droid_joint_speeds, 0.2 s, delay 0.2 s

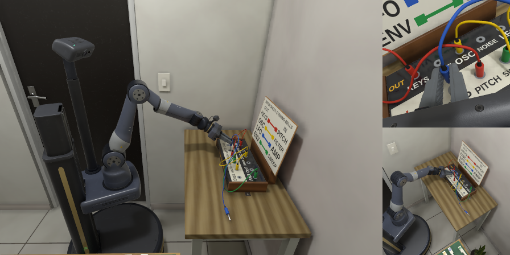R joints 8 29 86 -78 30 -87, 647 -193 113, 67 -59 -46, -66 -75 0, 12. Torso joints 319. Base. Camera 19 -983 696, 39 80 -46, 90 -43 3

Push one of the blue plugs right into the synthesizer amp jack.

[0.00, 0.05, 0.05, -0.16, -0.01, 0.19, 1.00, 0.000, 0.000, 0.000, 0.00]
